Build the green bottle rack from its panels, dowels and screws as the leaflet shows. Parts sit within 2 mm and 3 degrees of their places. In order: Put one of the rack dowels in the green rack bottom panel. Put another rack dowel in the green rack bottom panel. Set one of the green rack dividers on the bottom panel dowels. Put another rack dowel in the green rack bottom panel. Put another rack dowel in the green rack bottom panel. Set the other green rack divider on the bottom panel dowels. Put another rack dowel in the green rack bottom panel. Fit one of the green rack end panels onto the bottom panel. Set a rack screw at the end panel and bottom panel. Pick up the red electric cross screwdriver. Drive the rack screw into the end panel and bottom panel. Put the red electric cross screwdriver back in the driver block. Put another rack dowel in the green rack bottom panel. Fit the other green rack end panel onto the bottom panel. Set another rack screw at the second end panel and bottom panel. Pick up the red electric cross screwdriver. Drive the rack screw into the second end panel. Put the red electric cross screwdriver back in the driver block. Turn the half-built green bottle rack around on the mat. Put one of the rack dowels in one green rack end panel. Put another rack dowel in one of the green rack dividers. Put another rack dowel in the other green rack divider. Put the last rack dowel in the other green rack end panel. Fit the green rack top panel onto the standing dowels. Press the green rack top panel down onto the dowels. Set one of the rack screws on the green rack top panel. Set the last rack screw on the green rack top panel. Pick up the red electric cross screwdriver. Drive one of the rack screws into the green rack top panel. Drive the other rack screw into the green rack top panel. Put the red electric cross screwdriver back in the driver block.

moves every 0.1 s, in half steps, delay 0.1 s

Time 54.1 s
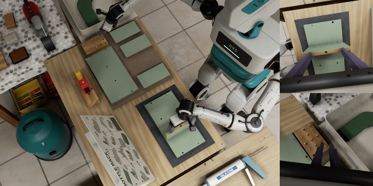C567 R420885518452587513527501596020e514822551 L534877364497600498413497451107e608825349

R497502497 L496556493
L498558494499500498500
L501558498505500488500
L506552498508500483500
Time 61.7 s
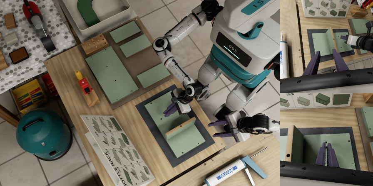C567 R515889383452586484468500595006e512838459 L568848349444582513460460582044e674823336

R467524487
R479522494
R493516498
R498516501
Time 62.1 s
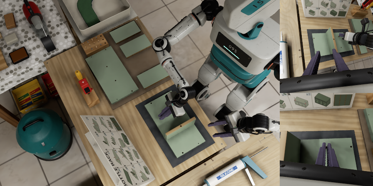C567 R509894381453587484467500595006e512840461 L568848349444582513460460582044e674823336

R499518498499500498500
R499512498
R500508500
hold
hold
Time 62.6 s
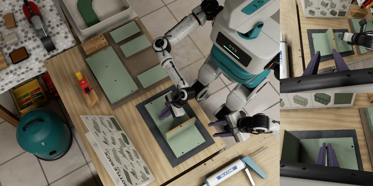C567 R509896381453587483467500595006e512841461 L568848349444582513460460582044e674823336

R498516499
R498524499501500498500
R496528499
R495532497501500498500
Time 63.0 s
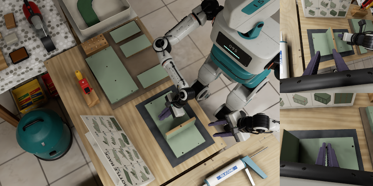C567 R509897381453587484467500595006e512841461 L568847349444582513460460582044e674823336

R495530497
R496526499
R498512499
R500500500500500500511
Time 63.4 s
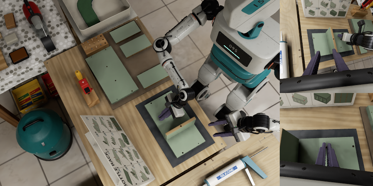C567 R509898381453587484467500595006e512842461 L568848349444582513460460582044e674823336

R500498500
hold
hold
R500498500
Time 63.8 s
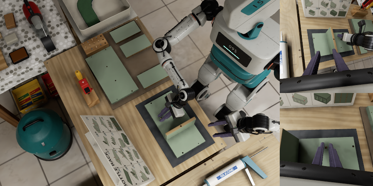C567 R509897381453587484468500595017e512842461 L568848349444582513460460582044e674823336

hold
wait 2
R500478500
R496456507
R475450537500504500500
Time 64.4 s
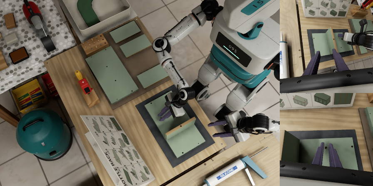C567 R509894381453587484468500595017e512841461 L568848349444582513460460582044e674823336

R452458569500510500500
R433466589500514500500
R427474599502514499500
R426482601502514499500
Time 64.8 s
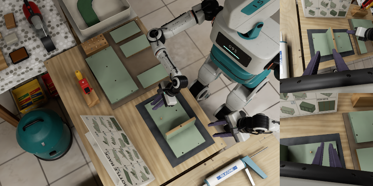C567 R497885397452586487475500597017e505837472 L568848349444582513460460582044e674823336

R426488603500514500500
R424494604500514500500
R424498604502516499500
R426502603502516499500
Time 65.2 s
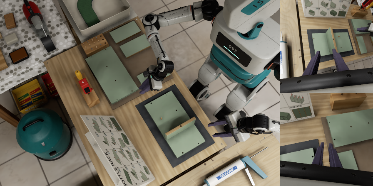C567 R481883419451587492485501599017e499835495 L568848349444582513460459582044e674823336

R426502603500514500500
R424502604500514500500e509478593
R424502604502516501500
R424502604502516501500
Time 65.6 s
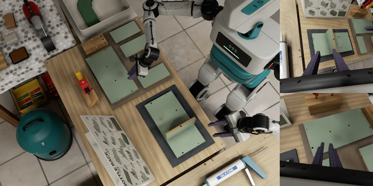C567 R464883442450587498496501600017e499832516 L568848349444582513460460582044e674823336

R424504604500514500503
R424502604500514500500
R426502603500514500500
R426502601500514500500
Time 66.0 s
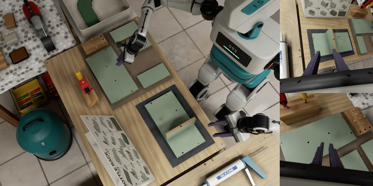C567 R447884465451587504507500600020e504828532 L568848349444582513460460582044e674823336

R426502603500514500500
R427504605501514502500
R426504603501514502500
R429502598501514502500
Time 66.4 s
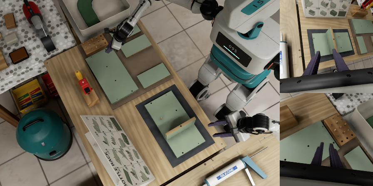C567 R431884488451587509518500598020e508825542 L568848349444582513460460582044e674823336

R437500590500514500500
R453500568500510500500
R469500543501506502500
R485500519
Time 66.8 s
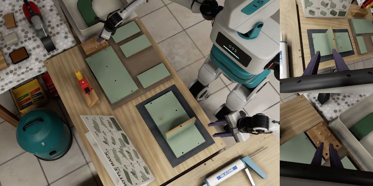C567 R419885505452587513526500596020e509825543 L568848349444582513460460582044e674823336

R495500506
hold
hold
R492518500
R487534504
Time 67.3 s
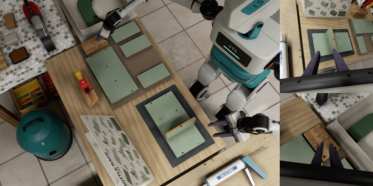C567 R417885507452587513527500596020e509825544 L568848349444582513460460582044e674823336

R488538503
R494532502
R500520500
hold
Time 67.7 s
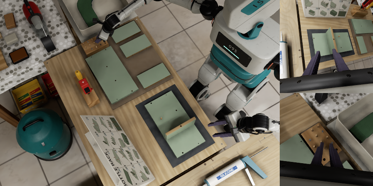C567 R415892508452587513527500596020e509827542 L568848349444582513460460582044e674823336

R500500500
R500498500500500500480
hold
R500500500
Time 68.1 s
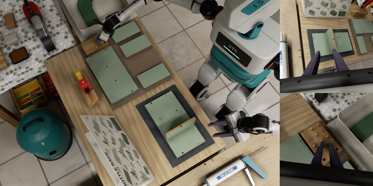C567 R415893508452587513527500596020e509827542 L568848349444582513460460582044e674823336

hold
hold
hold
hold
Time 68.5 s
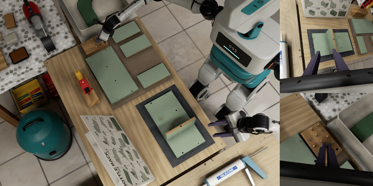C567 R415893508452587513527500596006e509827542 L568848349444582513460460582044e674823336

hold
R500478500
R501456498
R510442491500498500500
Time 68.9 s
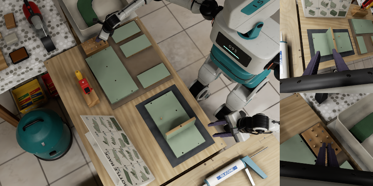C567 R415890507452587513527500596006e509827542 L568848349444582513460460582044e674823336

R523442479500496500500
R552464451502490499500e509484516
R582492426502486499500e512486519
R595506413500484500500
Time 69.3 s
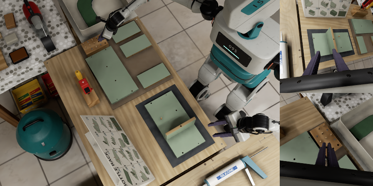C567 R424880499451586511521500598006e510824544 L568848349444582513460460582044e674823336

R595508413499482498500
R595510413499482496500
R597510411499482496500
R599508410499482498500
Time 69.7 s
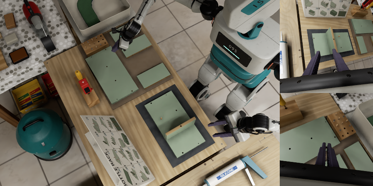C567 R445882481450586504508500600006e511823546 L568848349444582513460460582044e674823336

R597508411500482500500
R597508411499482498500
R597510411499482498500e473514450
R597508413499482498500e472518433
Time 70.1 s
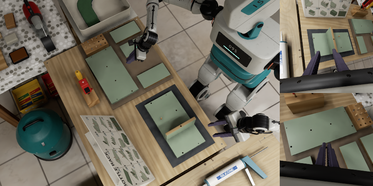C567 R466883461450586497495500600006e507827539 L568848349444582513460460582044e674823336

R595506413500482500500e472524427
R597508413499482498500
R597506411499482498500
R595506411500482500500
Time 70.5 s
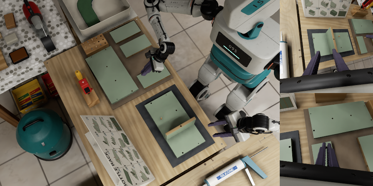C567 R488885442451587491481500598006e501832523 L568848349444582513460460582044e674823336

R595508413500482500500
R597506413500482500500e497508384
R599506412499482498500e500470379
R597506413499482498500e508452379
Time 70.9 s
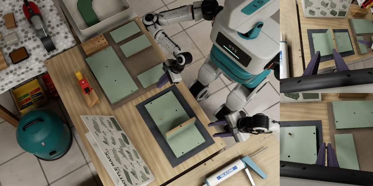C567 R509886423452586484468499595006e499836498 L568848349444582513460460582044e674823336

R595506413499482498500e520448379
R593506418499482498500e533470388
R586506424499484498500e539492405
R566504443499488498500e533488430
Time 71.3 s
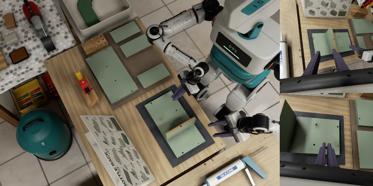C567 R530887404455587479456499590006e503827471 L568848349444582513460460582044e674823336

R543502462498492499500e522478456
R520500482e511484480
R505500494500498500500
R500500500 L500500500
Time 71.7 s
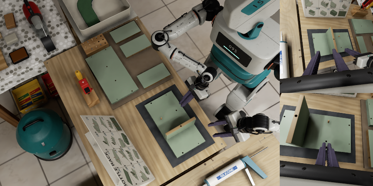C567 R538888397456587476452500588006e509824460 L568848349444582513460460582044e674823336

hold
R498502499
R483508491
R470514484499500498500
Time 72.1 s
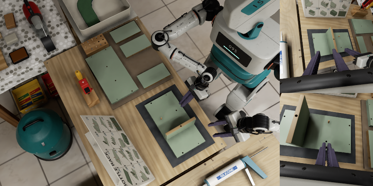C567 R538888397456587476451500587006e509824460 L568848349444582513460460582044e674823336

R467520481501500498500
R468524484
R481522491
R494516495
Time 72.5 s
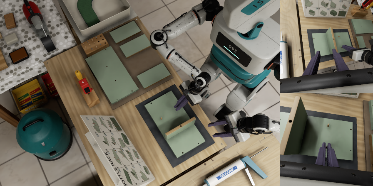C567 R531893393457587477452499588006e508825462 L568848349444582513460460582044e674823336

R499516498499500498500
R500518500
R500512500
R500506500
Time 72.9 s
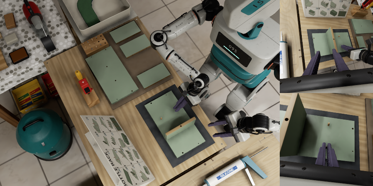C567 R530896393457587477452500587006e508827463 L568848349444582513460460582044e674823336

hold
hold
R499514498
R498522499501500498500
R497526497
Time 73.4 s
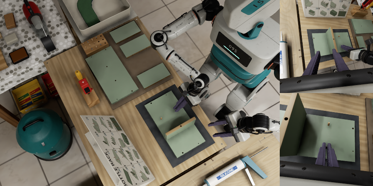C567 R530897393457587477452500588006e508828462 L568848349444582513460460582044e674823336

R495530497
R495528497
R497522497
R500510500
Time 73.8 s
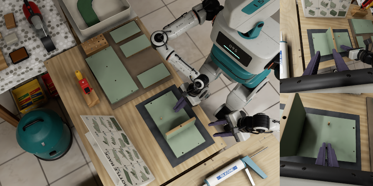C567 R530898393457587477452500588006e508829463 L568848349444582513460460582044e674823336

R502496501500500500511
R502494501
hold
hold
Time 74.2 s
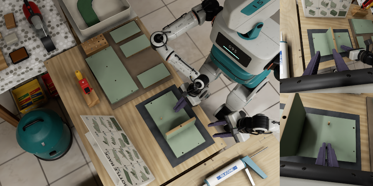C567 R530898393457587477452500588006e508829462 L568848349444582513460460582044e674823336

hold
hold
R500500500
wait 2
R498476501
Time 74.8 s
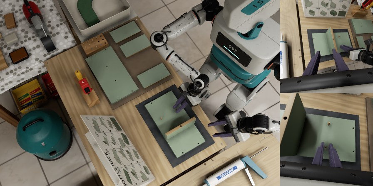C567 R531897393457587477452500588017e508828462 L568848349444582513460460582044e674823336

R495454510
R472462546503500495500
R446482585505500488510
R432496608508500485500
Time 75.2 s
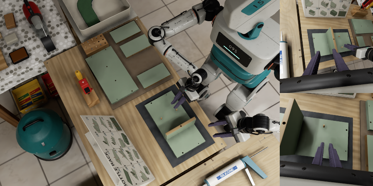C567 R526890400460589478451500587017e505825467 L568848349444582513460459582044e674823336

R429502613509500487530
R429506613509500487500
R427506613508500485540
R426506616508500485521
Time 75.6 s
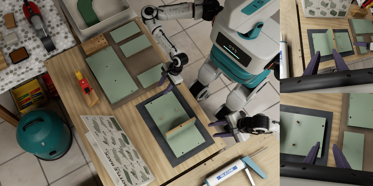C567 R511891424470594483451500587057e497823499 L568848349444582514460459582044e674823336

R428506615511500486522e524484637
R428504615511500486500e535486617
R428504615509500487520e543490610
R428504615509500487500e544490593
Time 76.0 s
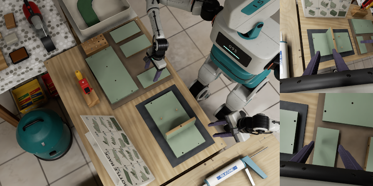C567 R495891450480597489451500587098e502820529 L568848349444582514460459582044e674823336

R428504615511500486500
R427504613509500487500
R428504615509500487500
R431502610509500487500
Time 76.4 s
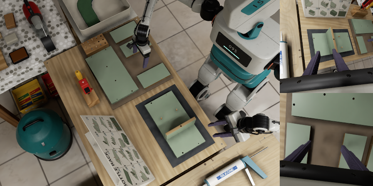C567 R479892475491599494451501587108e512819547 L568848349444582513460459582044e674823336

R438504602509500487500
R452504579508500491500
R467502551505500496500
R484500524504500499500
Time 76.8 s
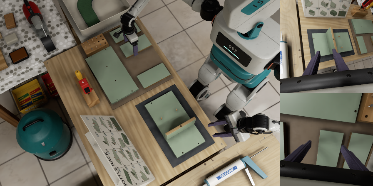C567 R466893495500600499451501587108e515819552 L568848349444582513460460582044e674823336

R496500507
hold
hold
R498514499
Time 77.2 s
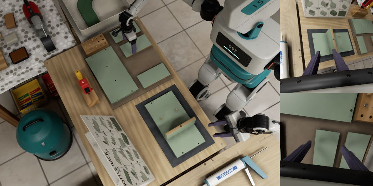C567 R465893497500600500451500587108e515819552 L568848349444582513460460582044e674823336

R498530499
R500538500
R500538500
R500530500
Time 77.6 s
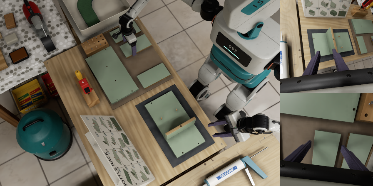C567 R465899497500600500451500587108e515819551 L568848349444582513460460582044e674823336

R502522499
R500512500
R500504500
hold
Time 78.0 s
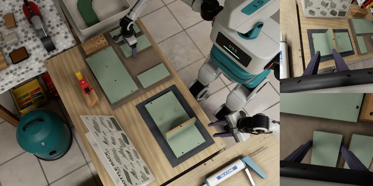C567 R465903497500600500451500587108e514820551 L568848349444582513460460582044e674823336

R500500500500500500460
R500500500500500500460
R500500500500500500460
hold
R500500500500500500460
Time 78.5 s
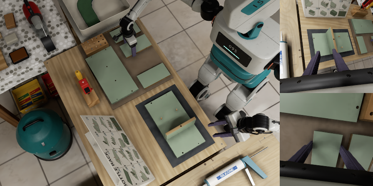C567 R465904497500600500451500587093e514820551 L568848349444582513460460582044e674823336

R500500500500500500490
R500500500500500500490
R500500500500500500490
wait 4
R500476500 L486502517502502501500
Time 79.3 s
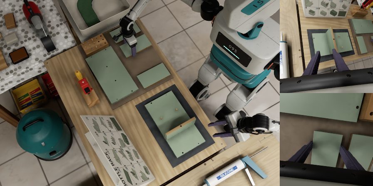C567 R465904497500600500451500587094e514820551 L568848349444582513460460582044e674823336

R503452497500506500500 L472504538506504500500
R517442478501532504500 L456508561508506500500
R532444459502564506500 L439510576511508501497e436510490
R542456450502584508500 L433512584513510502500
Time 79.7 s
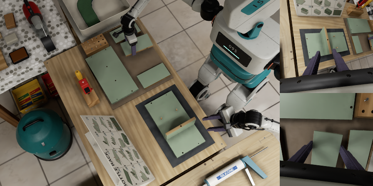C567 R468894493498600501467498594094e515819552 L560849359445581519463455582044e667825334

R546470445503592510500 L433510584515510502500
R550478443505596509500 L436510586513508502500
R551480441504598507500 L436510586513508502500
R553478440501602502500e466492448 L432510587513510502496e420514511
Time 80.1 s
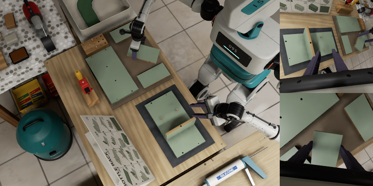C567 R478887481492599507536496593094e512819548 L546851378446578532469447579041e650828334

R558478437499608496500e467488445 L429510592516510504500e416516519
R560476434497610488500e472492448 L427510597516510504500e414518526
R562478434492606481500e480496462 L425510597515510502500e412518533
R560478434486600475500e491498484 L428508594515510502500e417518537
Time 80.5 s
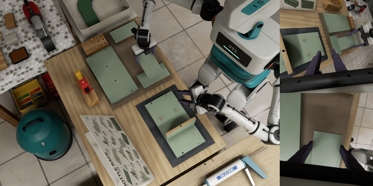C567 R491882467504600509592493539094e505817536 L530854399448573544476438575037e630831338

R556478435480596468500e502502506 L433508589514510504500e427518541
R553478434475590466500e512506526 L443508573511508503500
R548476436473586464500e520506540 L459506552509504502500
R546476436470586463500e527506550 L476502530505502503500
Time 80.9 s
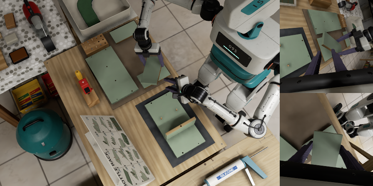C567 R503878453525596484592471473094e505818536 L516856417451568555482431570037e613835347

R543474435470586463500 L491500513
R540476438471584465500 L499500502
R532476440471580467500
R527478450475568472500
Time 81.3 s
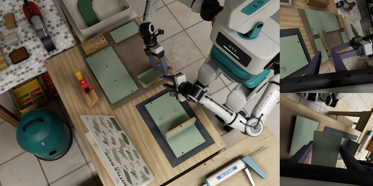C567 R513873439527581448549442435094e511819546 L514856419451567556483430569037e610836349

R519484465482550480500
R511488480488530487500
R504494493494512493500
hold
